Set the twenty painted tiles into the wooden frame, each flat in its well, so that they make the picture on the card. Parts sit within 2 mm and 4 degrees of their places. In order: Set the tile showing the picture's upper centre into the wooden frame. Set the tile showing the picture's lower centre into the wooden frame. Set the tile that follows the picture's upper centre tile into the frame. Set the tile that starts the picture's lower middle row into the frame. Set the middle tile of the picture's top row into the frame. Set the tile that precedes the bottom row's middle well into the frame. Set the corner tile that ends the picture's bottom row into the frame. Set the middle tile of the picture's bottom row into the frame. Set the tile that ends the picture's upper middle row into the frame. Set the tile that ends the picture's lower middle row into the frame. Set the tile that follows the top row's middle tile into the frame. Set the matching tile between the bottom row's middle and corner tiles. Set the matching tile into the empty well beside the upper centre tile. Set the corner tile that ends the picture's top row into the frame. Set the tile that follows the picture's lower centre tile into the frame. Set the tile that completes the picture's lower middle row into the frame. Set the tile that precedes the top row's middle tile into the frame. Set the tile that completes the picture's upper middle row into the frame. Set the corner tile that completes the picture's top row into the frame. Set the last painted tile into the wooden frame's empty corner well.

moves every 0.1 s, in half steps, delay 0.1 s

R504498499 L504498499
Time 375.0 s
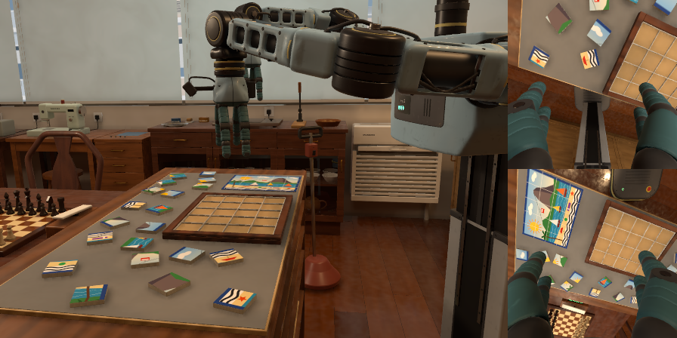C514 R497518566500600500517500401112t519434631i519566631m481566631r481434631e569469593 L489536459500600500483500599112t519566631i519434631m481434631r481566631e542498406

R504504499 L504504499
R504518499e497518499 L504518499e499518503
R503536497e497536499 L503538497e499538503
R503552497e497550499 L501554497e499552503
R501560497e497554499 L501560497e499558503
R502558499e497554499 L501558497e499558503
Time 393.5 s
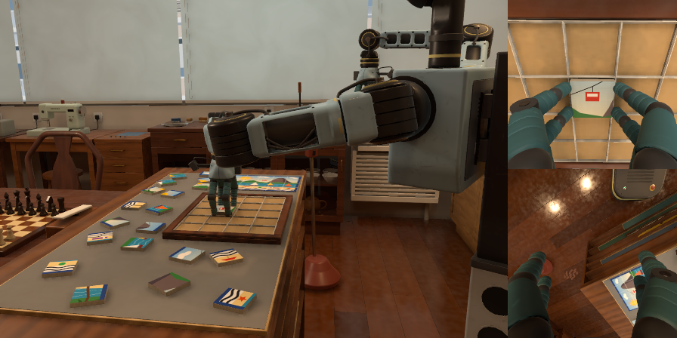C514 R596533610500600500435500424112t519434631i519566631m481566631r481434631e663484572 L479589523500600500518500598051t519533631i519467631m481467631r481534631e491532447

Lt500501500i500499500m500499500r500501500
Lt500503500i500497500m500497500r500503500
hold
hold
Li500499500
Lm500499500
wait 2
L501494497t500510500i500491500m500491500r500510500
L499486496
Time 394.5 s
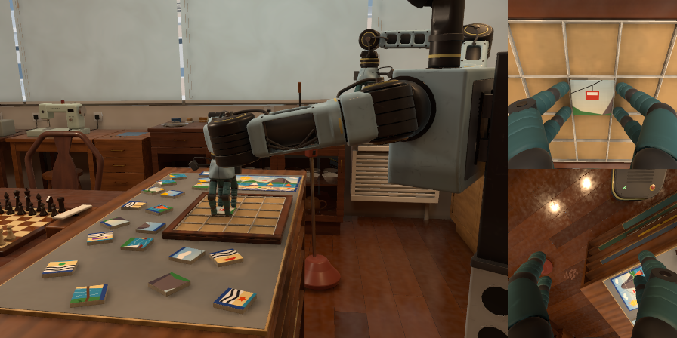C514 R596533610500600500435500424112t519434631i519566631m481566631r481434631e663484572 L479589523500600500518500598057t519537631i519463631m481463631r481537631e491532447

L490478489i500492500m500492500
L478472474t500503500
L453472449
L429476423
L404486400
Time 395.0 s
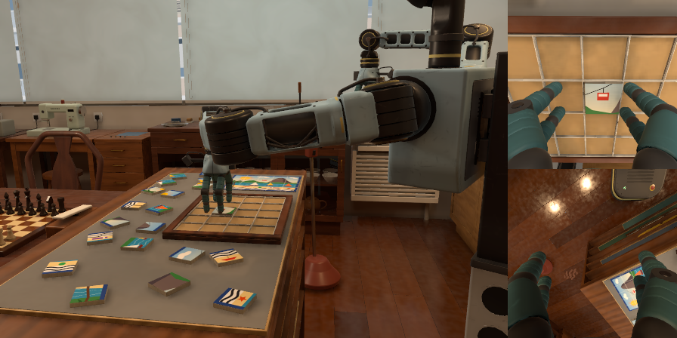C514 R596533610500600500435500424112t519434631i519566631m481566631r481434631e663484572 L474585518500600500518500598076t519546631i519455631m481454631r481546631e490530444

L390494383
L381500376
L380502374
L382504378
L390506383501500502500
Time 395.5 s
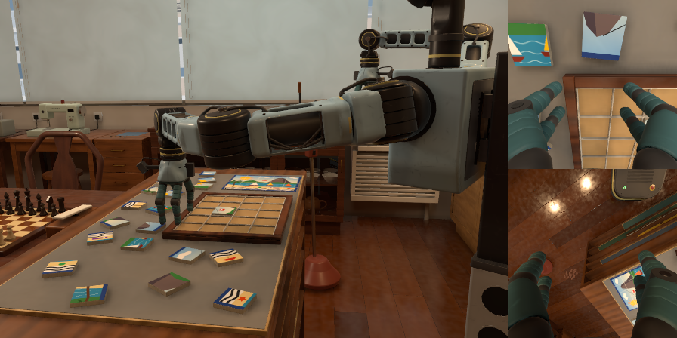C514 R596533610500600500435500424112t519434631i519566631m481566631r481434631e663484572 L450584493501600500518500598076t519546631i519454631m481454631r481546631e489528428

L407508403
L430508427
L459506455
L480504477
hold
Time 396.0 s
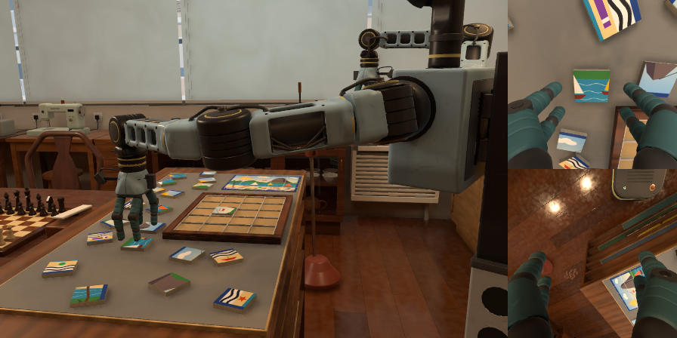C514 R596533610500600500435500424112t519434631i519566631m481566631r481434631e663484572 L433586476500600501518499598076t519546631i519454631m481454631r481546631e489528423

hold
L502500499
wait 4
L504498501
hold
hold
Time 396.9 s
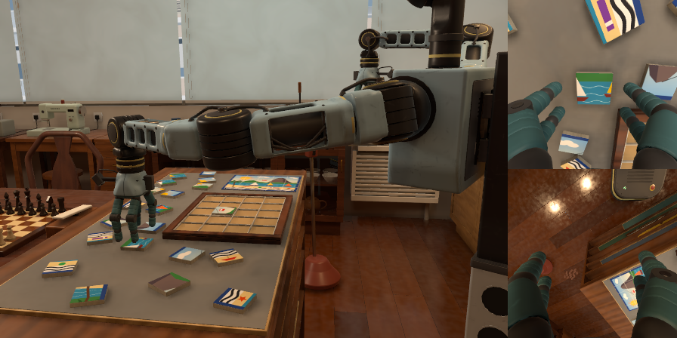C514 R596533610500600500435500424112t519434631i519566631m481566631r481434631e663484572 L432586476500600500518500598076t519546631i519454631m481454631r481546631e489528423

hold
L500512500t500494500i500504500m500505500r500495500
L500524500
L501534502t500494500i500505500m500505500r500495500
L500534500500498500500t500494500i500505500m500505500r500495500
